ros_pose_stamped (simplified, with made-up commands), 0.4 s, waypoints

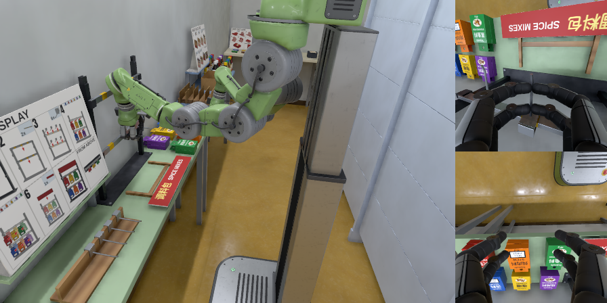R 329 -460 120, 17 0 -99, 0 100 0, 79, tips 18 -48 147, 18 47 147, -18 47 147, -18 -47 147. L 578 -101 188, 3 -34 -94, -1 94 -34, 0, tips 18 8 131, 18 -7 131, -18 -7 130, -18 8 131. Base. Camera 97 903 698, 10 -88 -47, -99 -14 6
right_pose: {position: {x: 0.3294, y: -0.4598, z: 0.1201}, orientation: {x: -0.002, y: 0.996, z: 0.000, w: 0.085}}
right_gripper: {position: 0.0786}
right_thumb: {thumb_x: 0.0184, thumb_y: -0.0475, thumb_z: 0.1465}
right_index: {index_x: 0.0184, index_y: 0.0470, index_z: 0.1467}
right_middle: {middle_x: -0.0184, middle_y: 0.0471, middle_z: 0.1467}
right_ring: {ring_x: -0.0184, ring_y: -0.0474, ring_z: 0.1465}
left_pose: {position: {x: 0.5782, y: -0.1012, z: 0.1885}, orientation: {x: -0.006, y: 0.985, z: -0.172, w: 0.016}}
left_gripper: {position: 0.0000}
left_thumb: {thumb_x: 0.0184, thumb_y: 0.0077, thumb_z: 0.1306}
left_index: {index_x: 0.0184, index_y: -0.0066, index_z: 0.1310}
left_middle: {middle_x: -0.0184, middle_y: -0.0075, middle_z: 0.1303}
left_ring: {ring_x: -0.0184, ring_y: 0.0075, ring_z: 0.1310}
base: {forward: 0.0000, left: 0.0000, turn_left: 0.000}

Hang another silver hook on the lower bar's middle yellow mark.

right_pose: {position: {x: 0.3292, y: -0.4595, z: 0.1203}, orientation: {x: -0.006, y: 0.997, z: -0.002, w: 0.080}}
right_gripper: {position: 0.0788}
right_thumb: {thumb_x: 0.0184, thumb_y: -0.0476, thumb_z: 0.1461}
right_index: {index_x: 0.0184, index_y: 0.0477, index_z: 0.1462}
right_middle: {middle_x: -0.0184, middle_y: 0.0477, middle_z: 0.1462}
right_ring: {ring_x: -0.0184, ring_y: -0.0470, ring_z: 0.1462}
left_pose: {position: {x: 0.5783, y: -0.1011, z: 0.1762}, orientation: {x: -0.007, y: 0.985, z: -0.172, w: 0.017}}
left_gripper: {position: 0.0004}
left_thumb: {thumb_x: 0.0184, thumb_y: -0.0002, thumb_z: 0.1243}
left_index: {index_x: 0.0184, index_y: 0.0073, index_z: 0.1217}
left_middle: {middle_x: -0.0184, middle_y: 0.0065, middle_z: 0.1205}
left_ring: {ring_x: -0.0184, ring_y: -0.0085, ring_z: 0.1201}
base: {forward: 0.0001, left: -0.0005, turn_left: -0.001}
